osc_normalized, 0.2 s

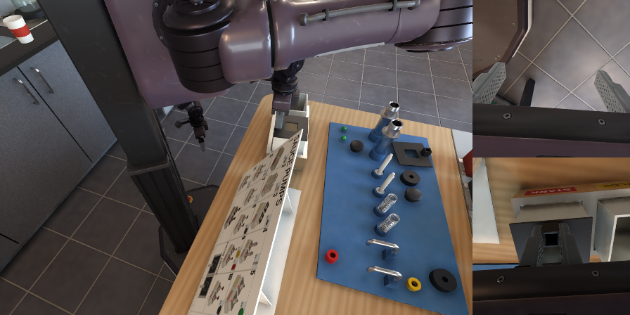R 292 -28 933, 0 0 -100, 46 89 0, 18. L 60 330 543, 0 0 -100, 0 100 0, 110. Base. Camera 26 -548 1478, 15 61 -78, 96 -27 -3

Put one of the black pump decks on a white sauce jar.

[-0.002, 0.005, -0.019, 0.000, 0.000, 0.000, 1.00, 0.000, 0.000, 0.000, 0.000, 0.000, 0.000, -1.00, 0.000, 0.000, 0.000]
